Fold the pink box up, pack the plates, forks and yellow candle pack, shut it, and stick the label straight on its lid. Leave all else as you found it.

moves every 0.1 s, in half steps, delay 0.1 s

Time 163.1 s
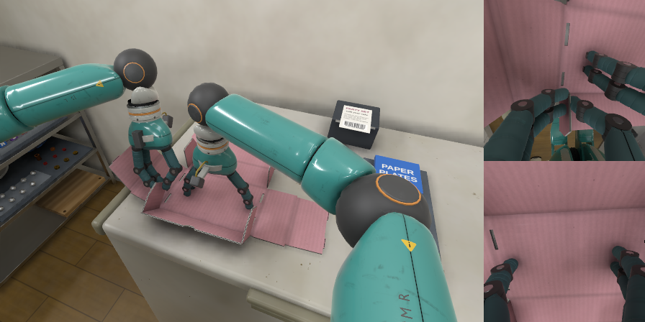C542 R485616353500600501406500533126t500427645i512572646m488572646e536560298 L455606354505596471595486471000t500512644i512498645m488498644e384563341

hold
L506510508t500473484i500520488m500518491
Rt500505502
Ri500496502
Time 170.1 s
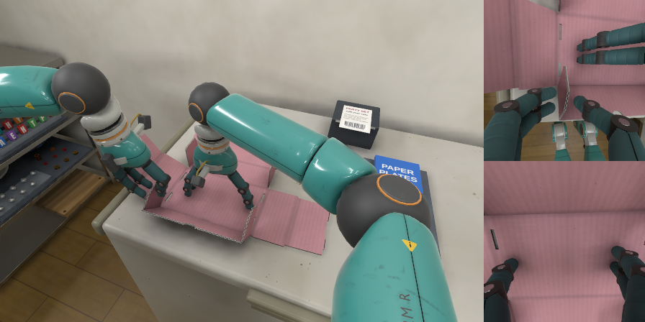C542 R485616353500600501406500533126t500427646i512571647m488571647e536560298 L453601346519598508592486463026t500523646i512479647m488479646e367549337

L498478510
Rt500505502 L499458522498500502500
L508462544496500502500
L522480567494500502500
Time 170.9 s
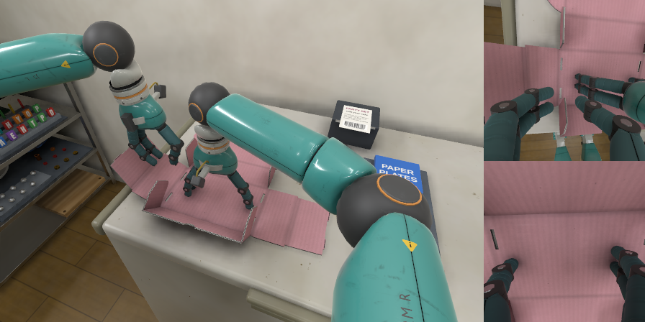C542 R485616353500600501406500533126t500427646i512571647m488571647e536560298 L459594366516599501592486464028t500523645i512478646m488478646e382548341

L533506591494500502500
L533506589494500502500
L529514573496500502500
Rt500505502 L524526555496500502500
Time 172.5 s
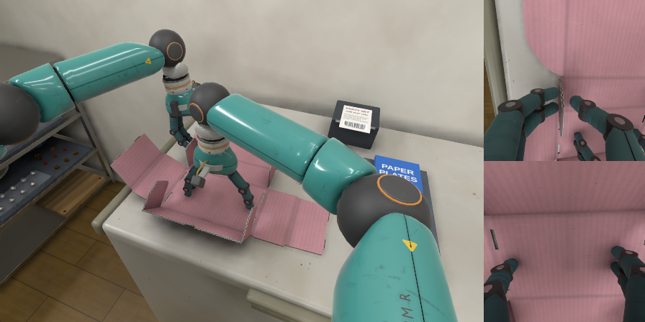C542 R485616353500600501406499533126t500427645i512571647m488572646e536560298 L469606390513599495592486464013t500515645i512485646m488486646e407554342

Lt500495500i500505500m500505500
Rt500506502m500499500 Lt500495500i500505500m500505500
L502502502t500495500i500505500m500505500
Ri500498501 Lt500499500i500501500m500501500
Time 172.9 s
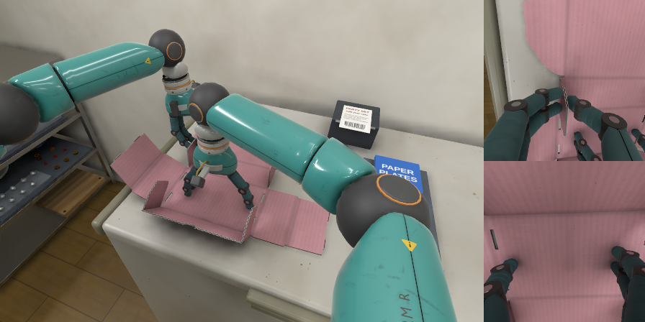C542 R485616353500600501406500533126t500427645i512571646m488572646e536560298 L469606390513599495592486465001t500509646i512491647m488491647e407554342

Lt500489494i500509496m500509496
Ri500498502m500498501 L500502500t500478487i500517491m500517491
Rt500506503 L495490486t500471481i500523487m500523487
L487478468502498500500
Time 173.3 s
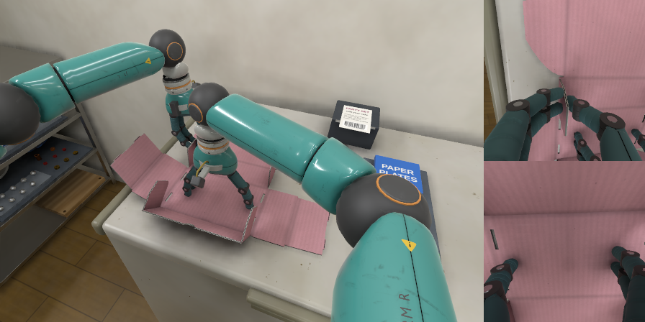C542 R485616353500600501406500533126t500427645i512571646m488572646e536560298 L469606390513599495592486465000t500507645i512492646m488492646e405553342

L484478457508498498500i500523488m500523487
Rt500506502 L484486455514500495500i500522489
L488492458522502491500
Ri500499501 L489500462528502489500e418492491
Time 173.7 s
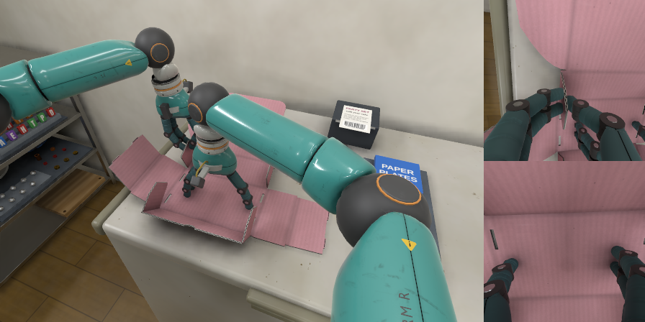C542 R484616352500600500405500531126t500427646i512571647m488572647e536560298 L466602383516599505593487464000t500507645i512493645m488493646e389552342

L491504466530502487500
L491508466530502487500
L491512468530502487500
L491516470532502487500
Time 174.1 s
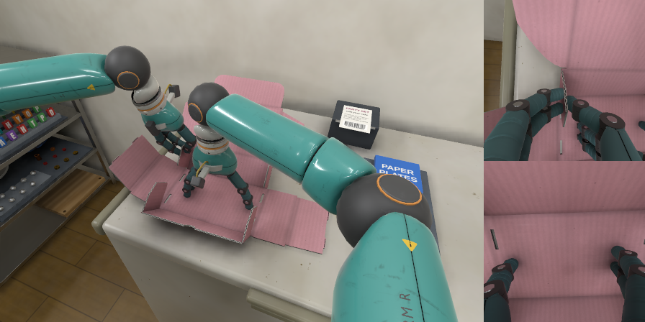C542 R485616352500600500405500531126t500427646i512571647m488572647e536560298 L464602378525593527591487461000t500507645i512493645m488493646e378551340

Ri500499500m500498501 L491520470532500489500
L491524470530500489500i500520490
L491528472530502489500
Rt500505501 L491534472530502489500
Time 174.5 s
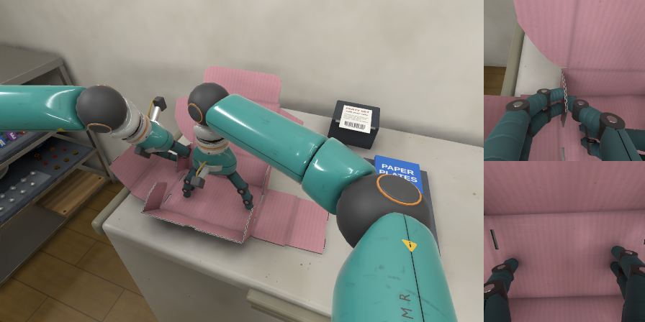C542 R485616352500600500405500531126t500427646i512571647m488572647e536560298 L462603373534578553590489458000t500507645i512494645m488493646e366555337

Ri500498500 L491540470530502489500
L489544472528502489500
L493536482514500493500i500521490
Ri500498501m500497500 L498528494502500498500
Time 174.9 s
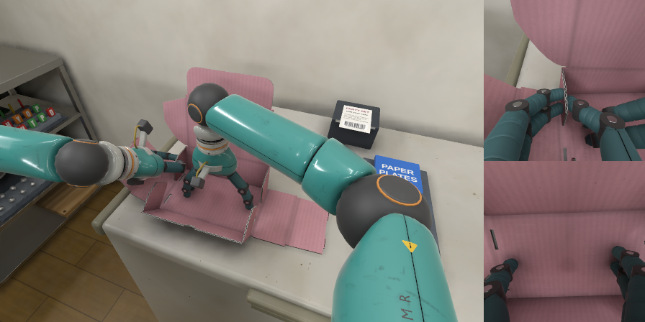C542 R485616352500600501405500531126t500427645i512572646m488572647e536560298 L461606368541560568589491455000t500507645i512494644m488493646e362562335

hold
hold
R508514492498502496500t500505502i500499501m500499501
R513500486500500494500t500503502i500502501m500501501 L500522502
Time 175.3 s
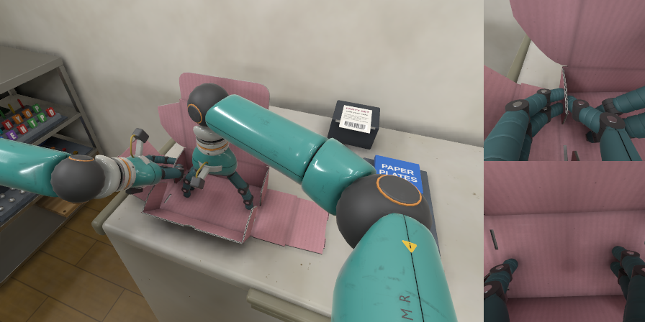C542 R485616352500600501405500531126t500427645i512572646m488571646e536560298 L460607367542557571589491455000t500507645i512494644m488493646e362563334

R517476485498498498500t500491496i500510496m500510496
R521450487496496502500t500480488i500520488m500520488
R537432475500496504500t500472481i500526483m500527483
R552432460502498506500t500477483i500521486m500521486
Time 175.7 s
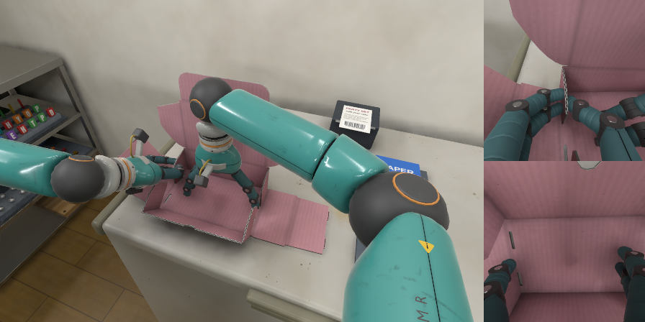C542 R488611349501600500405501530126t500421642i512582642m488581642e539557297 L460607367542557570589491454000t500507645i512494644m488493646e362563334

R560444456502506510500i500511492e576472457
R555458464497514514500
R551470472493522520500
R549482476489526522500
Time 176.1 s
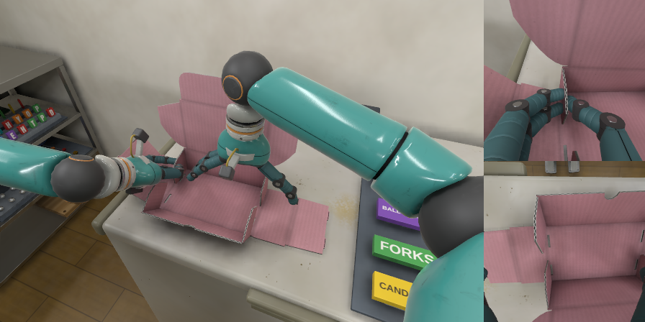C542 R499598341494600501406494534126t500399626i512602629m488601630e554552288 L460607367542557570589491454000t500507645i512494644m488493646e362563334

R549486480487526524500
R549486480487526524500
R549486480489528524500
R545488480489528524500
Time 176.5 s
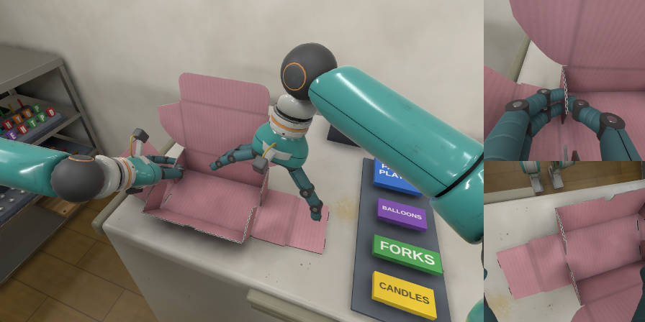C542 R509594335477597496416482552126t500399626i512602629m488601630e565553279 L460607367542557570589491454000t500507645i512494644m488493646e361563334

R541492481489528524500
R533498485489528524500
R524504489489528524500
R516510493489528524500
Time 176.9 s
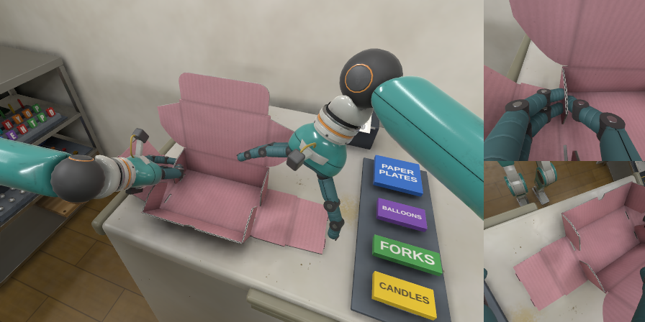C542 R517592331460591496434473570126t500399626i512602629m488601630e574556269 L460607367542557570589491454000t500507645i512494644m488493646e361563334

R508516496489528524500e521514465
R502522498489528524500
R498524502489528522500
R496526504489530522500
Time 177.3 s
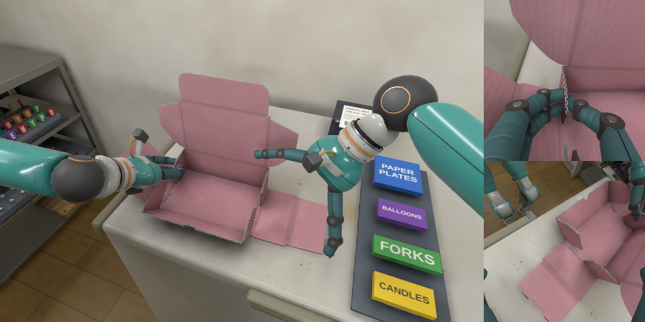C542 R518594329444583500455470584126t500399626i512602629m488601630e578559261 L460607367542557570589491454000t500507645i512494644m488493646e361563334

R494526502491530524500
R494526502491528524500
R494526502489528524500
R494526502489528524500
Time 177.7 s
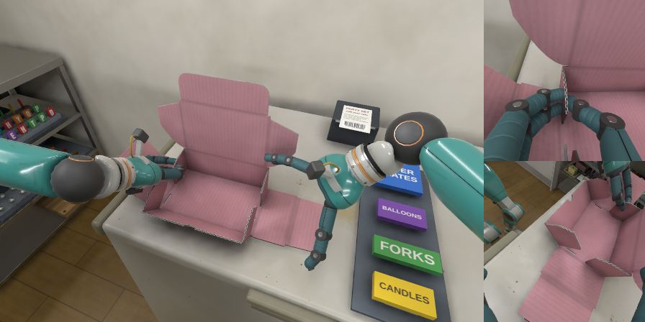C542 R516600329430571509483471594126t500399626i512602629m488601630e581566253 L460607367542557570589491454000t500507645i512494644m488493646e361563334

R494526500491528522500
R494526500491528522500
R494526502491530524500
R494528502489530524500e507516468
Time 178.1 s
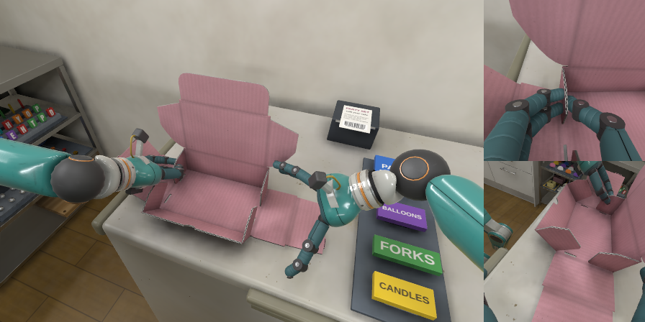C542 R515604329423561519505476597126t500399626i512602629m488601630e583569248 L460607367542557570589491454000t500507645i512494644m488493646e361563334

R494526502489528524500
R492524502491526522500
R492524510493524518500
R493522522496518512500
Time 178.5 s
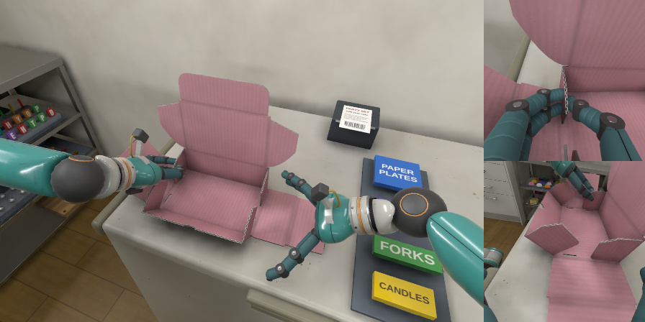C542 R513610329419549533531487594126t500399626i512602629m488601630e584574240 L460607367542557570589491454000t500507645i512494644m488493646e362563334

R491518538500508506500
R490516548
R490512554504500498500
R492512550
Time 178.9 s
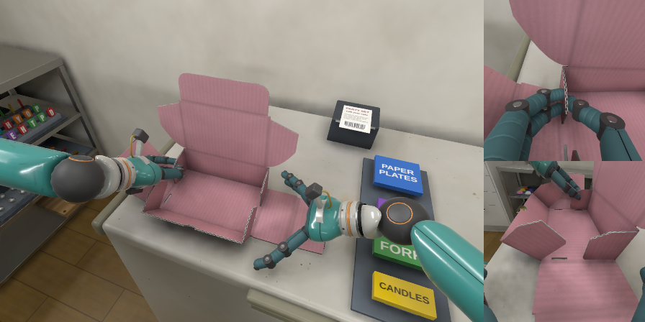C542 R511613338419545538537489592126t500399626i512602629m488601630e581580247 L460607367542557570589491454000t500507645i512494644m488493646e362563334

R495508532502500498500
hold
R502502504
hold
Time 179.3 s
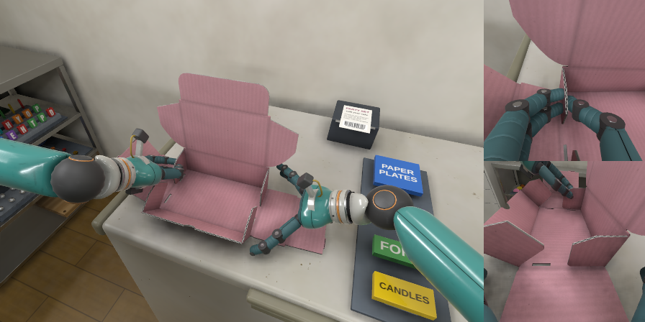C542 R510614343420546538536487592126t500399626i512602629m488601630e579581250 L460607367542557570589491454000t500507645i512494644m488493646e362563334

R498502502 Lt500473483i500520491m500521489
R486502503 Lt500475485i500518492m500519490
R474504507 Lt500477486i500517493m500518491
R468506509e493498516 Lt500478487i500516494m500517491
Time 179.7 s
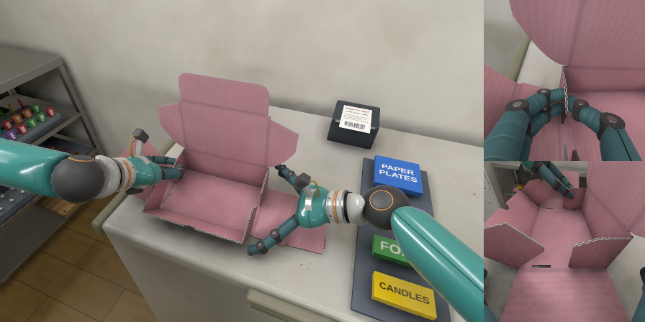C542 R508614343420546538536486592126t500399626i512602629m488601630e579581250 L460607367542557570589491454000t500507645i512494644m488493646e362563334

R470506507t500504504i500495503m500495503
R480500497496500502500t500512510i500487508m500487508 Lt500479488i500515494m500516492
R490496488492500502500t500512510i500487508m500487508
Rt500512509i500501500m500488508
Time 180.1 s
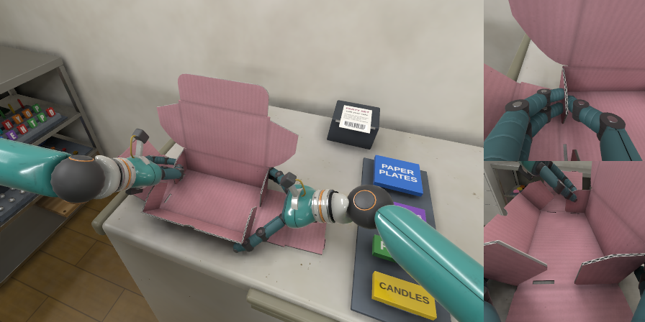C542 R502614343419546538536488592126t500405632i512595633m488593635e577581253 L460607367542558570589491454000t500508645i512494644m488493646e362563334

Rt500497498i500504498m500488508 Li500514494
Rm500488508 Lt500480489i500514495
Rt500506503i500494503m500496501 Lm500515493
R502500504496500502500t500516509i500488507m500492502
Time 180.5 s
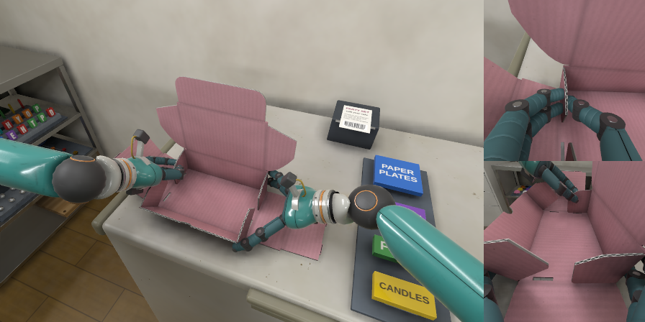C542 R502614342420546537537490592126t500406633i512597632m488582642e578580253 L460608367542558570589491454000t500508645i512494644m488493646e362564334

R506498506494500504500t500523512i500484509m500488504
R508498510494500504500t500517509i500487507m500486505
R508498510494500502500t500515507i500488505m500484506
R508500510494502502500t500518508i500486506m500479507
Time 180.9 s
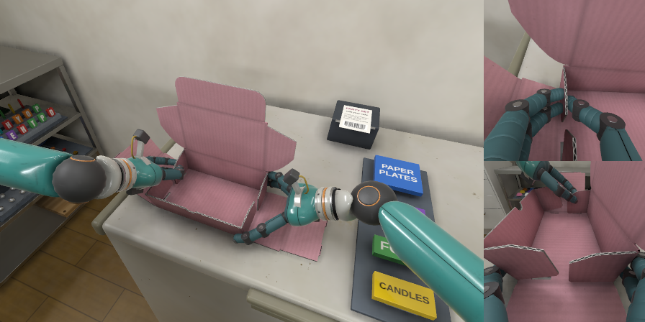C542 R503613343418546535536494593126t500419641i512581641m488575644e578580253 L460608367542558570589491454000t500508645i512494645m488493646e362564334

R508500512494502502500t500517507i500488505
R508500510492502502500t500522508i500486506m500477507
R506500510492502502500t500523508i500489505m500477505
R504502508494502502500i500489505m500476505
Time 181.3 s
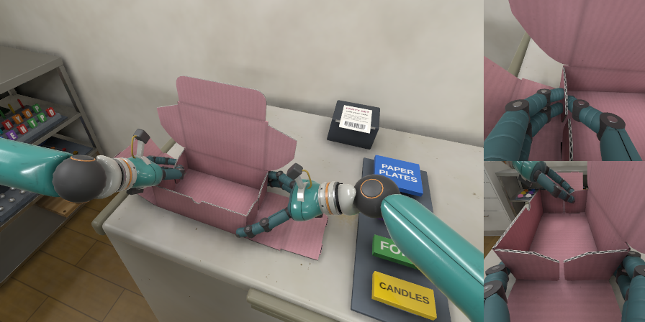C542 R505613344418547533536498593126t500422644i512571646m488569647e577579255 L460608367542558570589491454000t500508645i512494645m488493646e362564334

Ri500490504m500478504
Rt500522507i500492503m500482504
Rt500519506i500493502
R500504504496504502500t500514505i500495502m500487503
R490504502496514500500t500505502i500498501m500496501
R482502497496522500500t500499500i500501500m500501500
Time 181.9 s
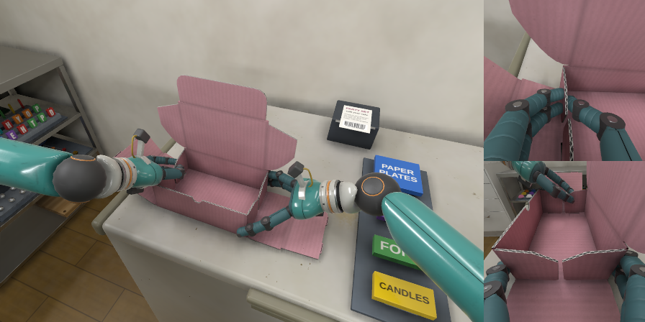C542 R505612345418546532536498593126t500420643i512571647m488568648e577580256 L461608367542558570589491454000t500508645i512493645m488493646e362564334

R486500497t500499500i500502500m500502500
R494498502498508502500 L500514496t500485492i500512495m500512494
L502510498t500495498i500504499m500504499
R498500506t500505502 L502506498498502502500t500501500i500499500m500499500
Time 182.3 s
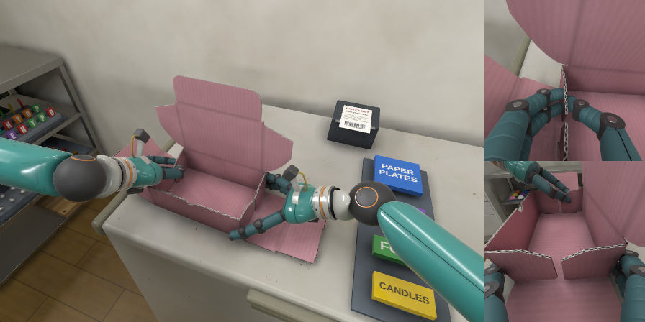C542 R503613344421547539544499590126t500414640i512573647m488571647e579578253 L460608368542558570589491455000t500508645i512493645m488493646e362563334

Rt500506503 L502504500t500502500i500498500m500497500
Rt500507504m500499501 L500496502498502500500t500499500i500501500m500499500
Rt500507504 L498468506494502500500t500500499i500500499m500499500
Rt500508503i500498501 L492440510488504500500t500503499i500498499m500496500
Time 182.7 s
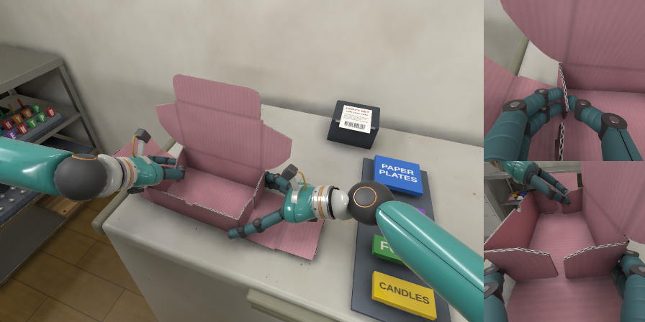C542 R503613344421547539544500590126t500415641i512575646m488573647e578578253 L460607368542559569588491454002t500510646i512490646m488491647e361561334

Rt500508503m500496501 L476422507482508503500t500514499i500486500m500486500
Rt500507503i500495502m500495502 L460420503478512505500t500518500i500484502m500483500e453414472
Re502496498 L448424504474516503500t500512501i500488502m500488500
Ri500494502m500494502 L440438508470518501500
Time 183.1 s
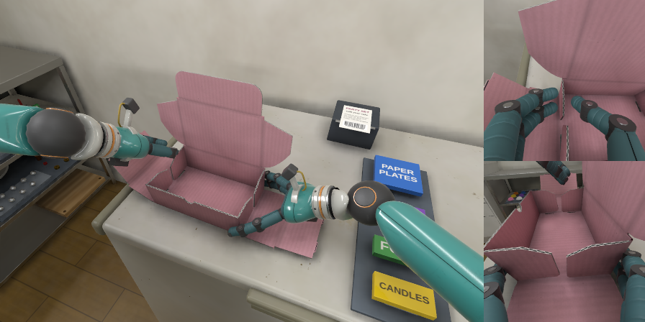C542 R503613345421547540545500589126t500418641i512576646m488574647e579578253 L456593369544567560586487451024t500521645i512481646m488480647e355549331

Rt500506503i500493503m500493502 L435466518470518493500i500498500
Rm500493502 L433504528472518487500
Rt500507504 L429530539475518479500
Ri500494503m500493503 L428546545477518475500
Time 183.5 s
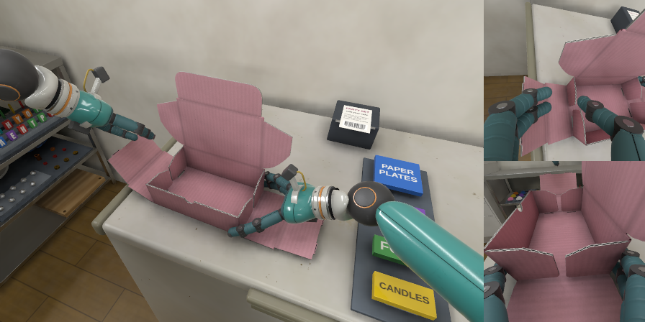C542 R503613344421547540545500589126t500418642i512574647m488572647e579577253 L441586374556575537577470444034t500526646i512475647m488475647e339540318

Ri500494502m500493502 L428554549477518473500
Ri500493502 L434552546479518475500
Rm500493502 L455550530483516479500
L481552513489514486500
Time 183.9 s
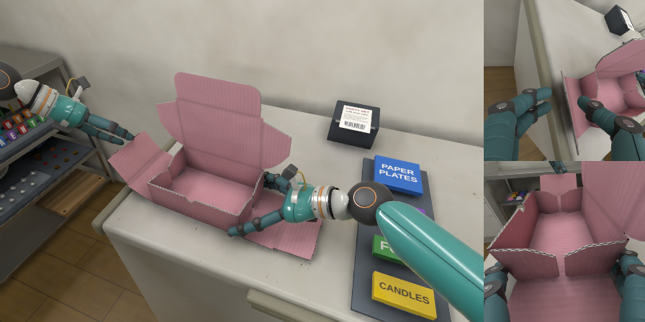C542 R503613344421547540545500589126t500418642i512573647m488571648e579577253 L427596383570569520565450442034t500526646i512475646m488475647e337544316

L508554496492512492500
Ri500496502 L523554485494510496500
L521534485
Rt500507503i500496502 L512518488500504502500
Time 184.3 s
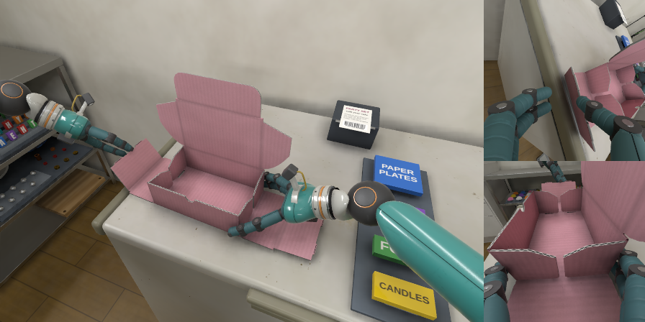C542 R503613344421547540545500589126t500418642i512572647m488570648e579577253 L426606384576564509556442441032t500524645i512475646m488475647e339552319

Lt500504501
Lt500506502
hold
Lt500507503
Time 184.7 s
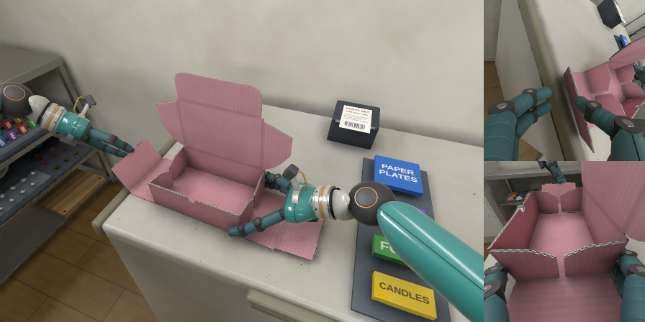C542 R503612344421547540545500589126t500419642i512573647m488571648e579577253 L427606383577563509555442440031t500523644i512475646m488475647e339553319

L508516492t500510503i500497500m500497500
L502514496498504504500t500511503
Rt500506502 L494512502t500511502m500498500
Ri500495501 L490508508500506502500
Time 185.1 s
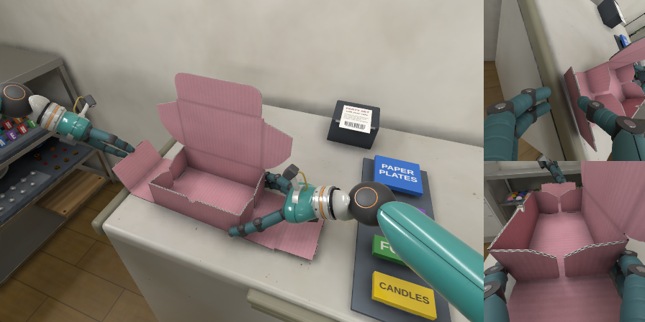C542 R503612344421547540545500589126t500419642i512573647m488571648e579577253 L426607384577563508555441440038t500528645i512473647m488473647e339553319

L488502512
L485496513500504502500
L485494513500504502500t500501501
Ri500497502 L492498510t500499500
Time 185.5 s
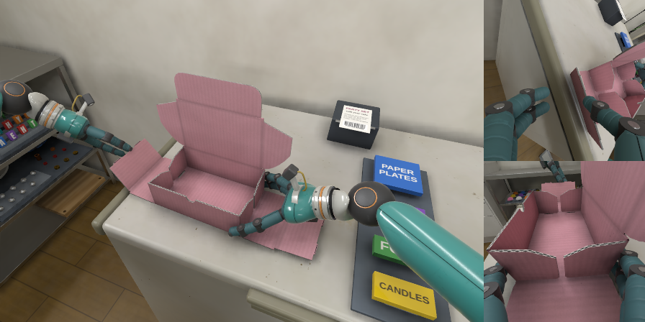C542 R503613344421547540545500589126t500419642i512572647m488571648e579577253 L423607386577564505553441439045t500535646i512472647m488472647e340554320

L498500504502502500500t500497500
Rt500505503m500493503 Lt500496500
Lt500496499
Lt500497499
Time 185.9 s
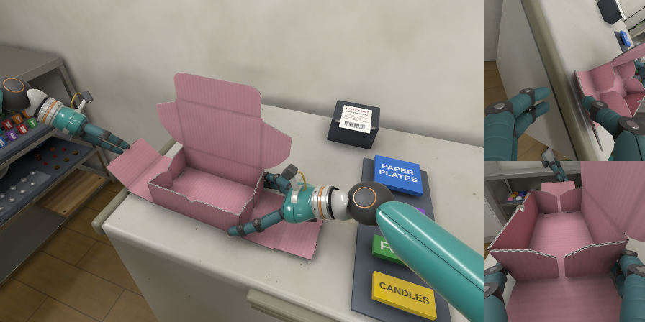C542 R503613344421547540545500589126t500419642i512573647m488571648e579577253 L422607388577564505552442438043t500533647i512472647m488472647e341555321

Ri500496501 Lt500498499
Rt500506503 L498500498
hold
Rt500507503i500497501m500493502
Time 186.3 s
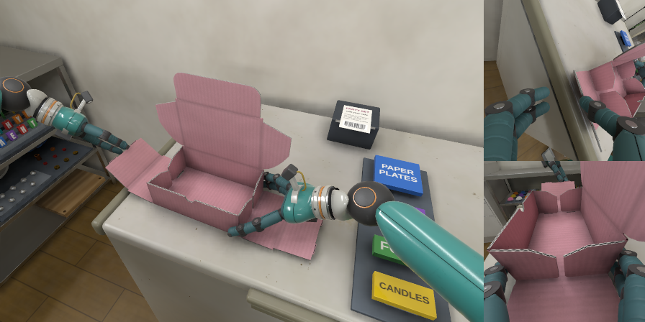C542 R503613344421547540545500589126t500418642i512572647m488570648e579577253 L422607387577564505552442438040t500529646i512472647m488472647e340554320

hold
Rm500494501
Ri500498501
Rt500507503
L498506500t500502500i500497500m500497500
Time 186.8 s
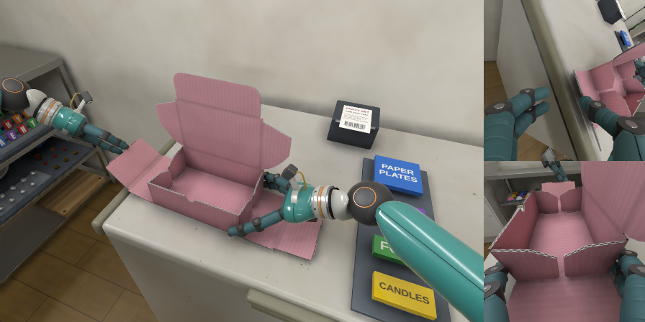C542 R503613344421547540545500589126t500419642i512573647m488570648e579577253 L422607387577564505552442438040t500529646i512472647m488472647e340554320

L496518502500498500500
Rt500507503m500493502 L504522498i500498500
L520512491t500502500
L535494483
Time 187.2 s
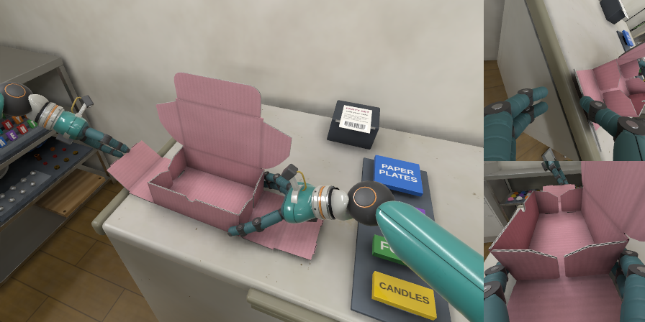C542 R503613344421547540545500589126t500420643i512573647m488571647e579577253 L422610387577564505553442438043t500530645i512470647m488470647e340556320

L545482478
Rt500508503 L549478476t500505501
Rt500508504i500496501 L547476478t500505502
L545472478t500505502
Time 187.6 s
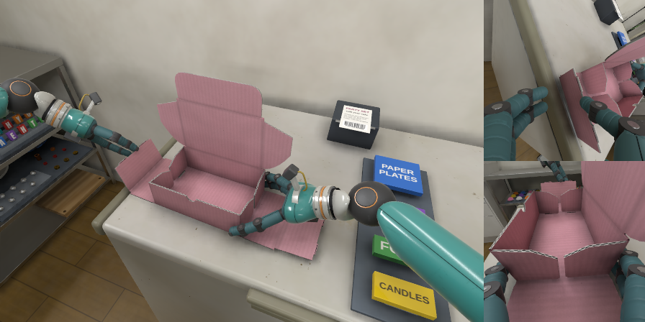C542 R503613344421547540545500589126t500420643i512573647m488571647e579577253 L431605383577564505553442438044t500530645i512470647m488470647e341554321

Rt500508504m500493503 L545468480500500502500t500502501
L545468480t500499500
Rm500492503 L547474478t500498499e510484508
Rt500507503 L547480478e514484511
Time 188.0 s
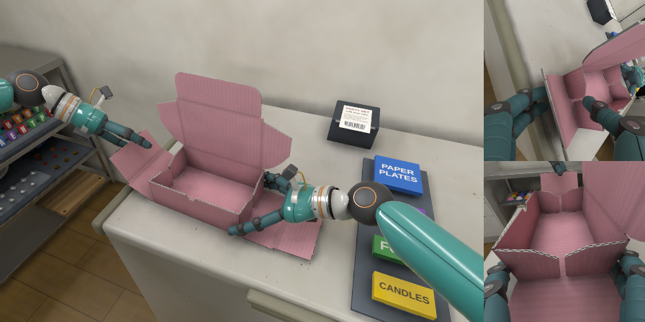C542 R503613344421547540545500589126t500421644i512573647m488572648e579578253 L442598378576564505553442438046t500533646i512469647m488470647e343551323

L549486478
Rt500506503i500496502m500491503 L553492478
L555500476
Rt500506502 L541498481
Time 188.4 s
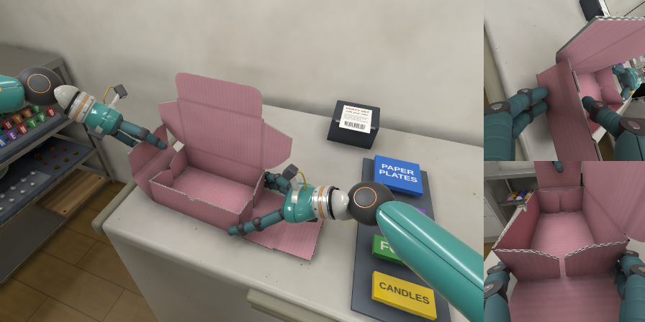C542 R503613344421547540545500589126t500421644i512573647m488572648e579577253 L451596374576564505553442438046t500532645i512469647m488469647e346549325

Rt500506502m500491503 L522500489m500501500
Rt500505502
Lm500502500
Rm500490502 Lt500499500
Rt500505502 L498484502t500495499i500503499m500504499
